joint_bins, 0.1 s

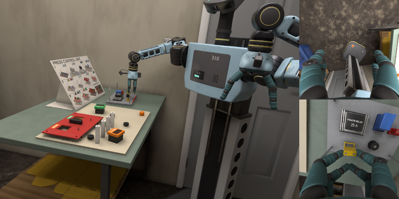R joints 76 140 -96 122 -91 72 -78, 146 -561 885, -1 -3 -100, -50 -86 3, 22, tips 18 -18 130, 19 21 131, -19 5 126, -19 -5 126. L joints 129 85 -96 133 -63 112 -9, 300 300 1092, 0 0 -100, 48 -88 0, 112, tips 19 66 131, 19 -66 131, -19 -66 131, -19 66 131. Torso joints 669. Base. Camera 896 601 1237, -59 -76 -28, -80 59 9

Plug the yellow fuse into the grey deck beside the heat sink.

127 127 125 129 124 125 134 18 128 128 128 128 128 128 128 128 128 128 128 128 128 128 128 128 128 128 128 255 128 128 128 128 128 128 128 128 128 128 128 128 128 128 128 128
